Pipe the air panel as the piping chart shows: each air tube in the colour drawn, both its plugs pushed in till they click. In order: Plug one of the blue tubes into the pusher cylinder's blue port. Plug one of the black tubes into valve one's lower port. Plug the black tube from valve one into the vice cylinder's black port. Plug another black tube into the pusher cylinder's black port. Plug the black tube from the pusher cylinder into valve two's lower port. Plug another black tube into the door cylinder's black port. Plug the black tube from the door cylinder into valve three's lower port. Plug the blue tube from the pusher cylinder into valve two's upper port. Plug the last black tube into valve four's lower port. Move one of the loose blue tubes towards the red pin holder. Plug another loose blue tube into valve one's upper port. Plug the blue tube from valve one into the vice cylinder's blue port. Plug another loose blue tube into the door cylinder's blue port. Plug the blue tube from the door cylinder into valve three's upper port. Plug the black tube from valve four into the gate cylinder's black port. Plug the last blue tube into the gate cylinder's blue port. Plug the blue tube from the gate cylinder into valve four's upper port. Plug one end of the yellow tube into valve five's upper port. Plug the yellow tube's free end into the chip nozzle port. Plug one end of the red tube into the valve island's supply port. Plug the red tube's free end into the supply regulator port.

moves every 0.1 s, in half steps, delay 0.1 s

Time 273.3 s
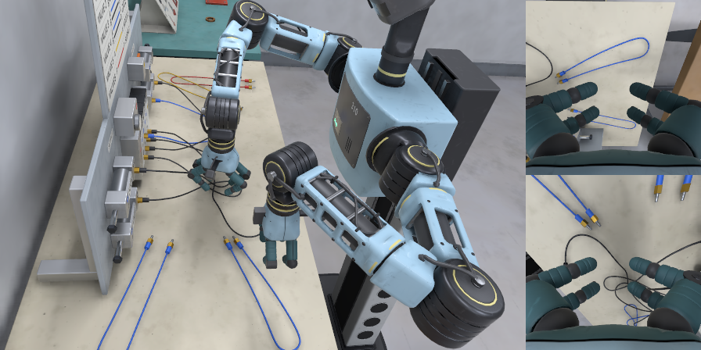C540 R492678442500600500402500520036t519474610i519526610m481526611r481474610e501603516 L522662383500600500512500401035t519526610i519474610m481474611r481526610e578618332

B501524500
L502502496500500500500 B501538500
B501547500
B501550501
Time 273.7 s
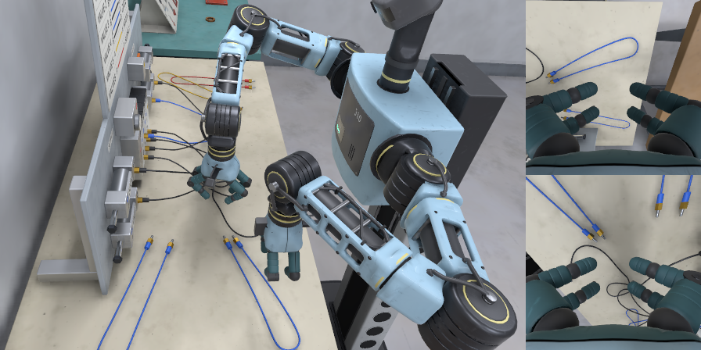C540 R493678432500600500402500520036t519474610i519526610m481526611r481474610e502603507 L523661373500600500512500401035t519526610i519474610m481474611r481526610e579618323

L504498499 B502546501
B501536500
B501521500
hold
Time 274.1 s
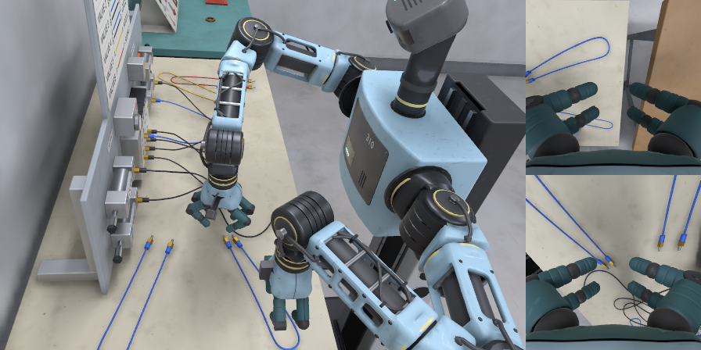C540 R495678412500600501402500520036t519474610i519526610m481526611r481474610e504603487 L525662353500600501512501401035t519526610i519474610m481474611r481526610e580618303

hold
hold
hold
hold
